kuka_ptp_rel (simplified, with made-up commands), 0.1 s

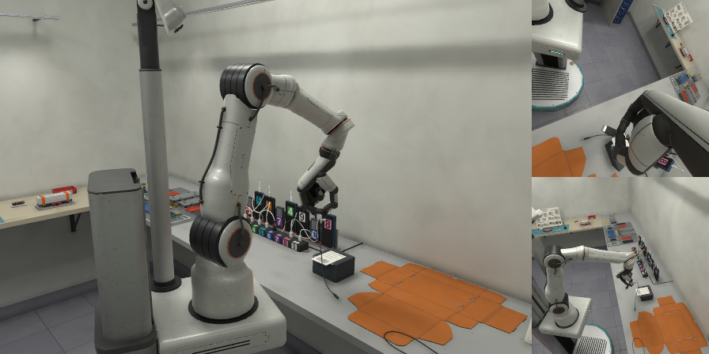R joints -27 9 105 -138 -79 79, 477 259 1088, 36 -11 -93, -70 62 -35, 0, tips 24 57 155, 27 74 157, 9 64 89, -15 61 79, -31 59 72. Torso joints 578. Base. Camera -173 -920 1538, 34 91 -24, 94 -35 -1

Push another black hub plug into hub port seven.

PTP_REL {A1 0.10, A2 -4.13, A3 1.58, A4 1.28, A5 2.18, A6 2.05}
